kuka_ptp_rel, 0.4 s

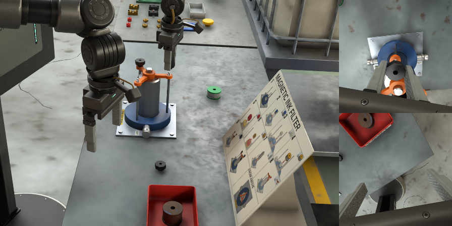R joints 132 24 -129 89 -72 38 148, 563 -266 283, 0 0 -100, 0 -100 0, 110. L joints 126 31 -121 106 -71 26 164, 516 255 221, 0 0 -100, 5 -100 0, 33. Torso joints 661. Base. Camera 1039 -1116 947, -30 80 -53, 92 38 5

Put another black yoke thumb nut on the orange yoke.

R: PTP_REL {A1 -0.07, A2 -0.13, A3 -0.05, A4 -0.20, A5 -0.01, A6 0.07, A7 -0.09}
L: PTP_REL {A1 -0.45, A2 0.05, A3 -0.01, A4 -0.13, A5 0.10, A6 -0.29, A7 0.03}
L: GRIP(0.4)
